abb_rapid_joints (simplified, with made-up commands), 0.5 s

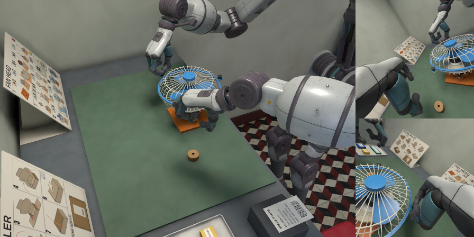R joints 27 34 -10 116 44 -83 5, 619 -241 167, -4 9 -100, 92 39 0, 0, tips 24 49 132, 28 64 134, 9 55 80. L joints 75 55 -79 114 59 -38 17, 646 91 198, 14 -16 -98, -65 73 -21, 26, tips 24 -26 134, 25 -91 135, 9 -54 92. Torso joints 549. Base. Camera 943 701 844, -28 -68 -68, -92 40 -2
T_ROB_R: MoveAbsJ [27.0,33.6,-9.7,116.0,44.2,-83.3,5.1], v10, fine, tool0;
T_ROB_R: g_MoveTo 0.0;
T_ROB_R: Set_thumb [23.7,49.1,132.0];
T_ROB_R: Set_index [28.2,64.1,133.9];
T_ROB_R: Set_middle [9.0,55.5,79.6];
T_ROB_L: MoveAbsJ [75.2,54.7,-79.5,113.9,59.0,-38.1,17.2], v10, fine, tool0;
T_ROB_L: g_MoveTo 26.1;
T_ROB_L: Set_thumb [24.2,-25.8,133.6];
T_ROB_L: Set_index [24.9,-90.7,135.3];
T_ROB_L: Set_middle [8.8,-53.9,92.2];
Set_torso [549.0];
Set_base [0.0,0.0,0.0];

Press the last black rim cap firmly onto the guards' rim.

T_ROB_R: MoveAbsJ [27.5,34.0,-9.4,116.2,44.8,-84.0,5.2], v20, fine, tool0;
T_ROB_R: Set_thumb [24.0,42.5,132.9];
T_ROB_R: Set_index [26.6,72.7,135.0];
T_ROB_R: Set_middle [9.1,55.7,85.7];
T_ROB_L: MoveAbsJ [75.2,54.7,-79.4,114.0,59.0,-38.1,17.2], v10, fine, tool0;
T_ROB_L: g_MoveTo 26.4;
T_ROB_L: Set_thumb [24.2,-25.6,133.6];
T_ROB_L: Set_index [24.7,-90.9,134.6];
T_ROB_L: Set_middle [8.8,-53.9,92.4];
Set_base [0.0,0.1,0.0];
